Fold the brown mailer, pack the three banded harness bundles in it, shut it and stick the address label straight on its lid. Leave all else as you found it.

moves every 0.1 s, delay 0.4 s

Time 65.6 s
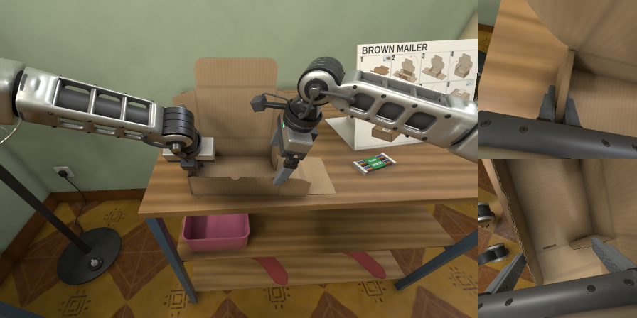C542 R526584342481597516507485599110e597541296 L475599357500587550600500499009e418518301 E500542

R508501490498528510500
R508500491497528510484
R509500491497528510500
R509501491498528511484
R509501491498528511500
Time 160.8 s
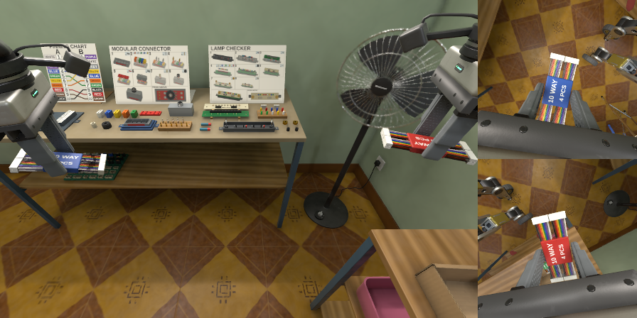C542 R577551315500600500534500594045e624516265 L429559315500600500534500406045e381510261 E500542

B543500501
B538500500
B534500500
B529500500
B524500501
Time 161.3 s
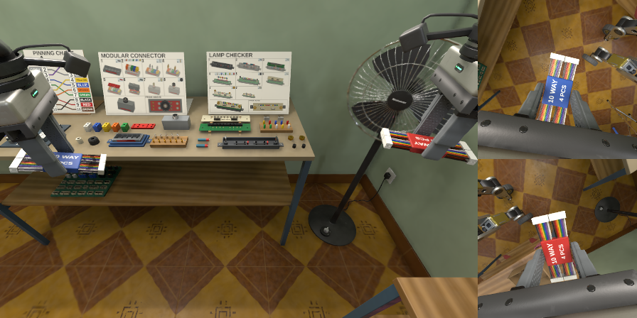C542 R577551315500600500534500594045e624516267 L429559315500600500534500406045e381510264 E500542

B518500501
B512500500
B506500500
B502500499
B500500495
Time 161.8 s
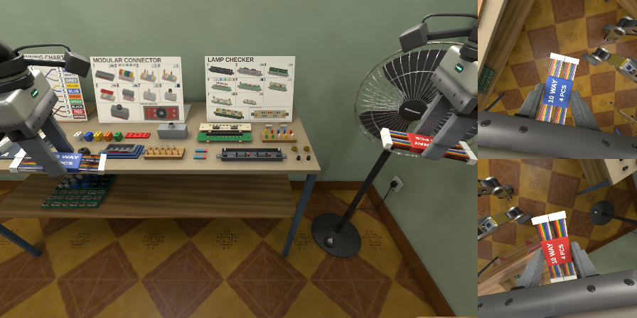C542 R577551315500600500534500594045e624516264 L429559315500600500534500406045e382510261 E500542

B500500488
B500500481
B500500475
B500500469
L501500500 B501500463
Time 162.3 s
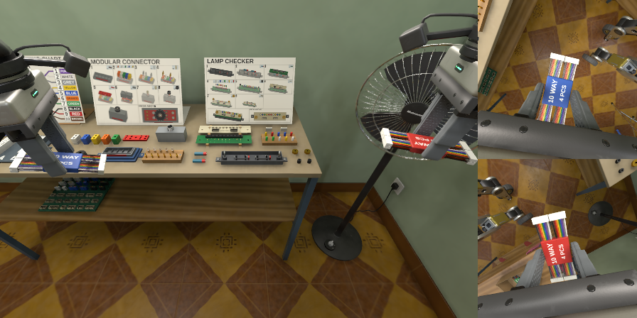C542 R577551315500600500534500594045e624516265 L429559315500600500534500406045e382510261 E500542

R501500500 B501500457
R501500500 B500500452
B500500447
L500499500 B500500442
B500500437
